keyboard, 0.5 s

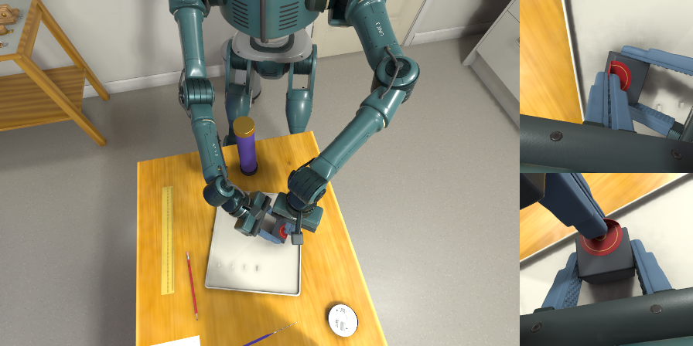R 36 747 202, 73 61 -31, -39 0 -92, 50. L 63 717 196, -11 98 -17, -92 -4 39, 0. Base. Camera 778, -2 89 45, 100 2 0

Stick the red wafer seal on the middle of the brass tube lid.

R> x10 L> a1 r11 x1
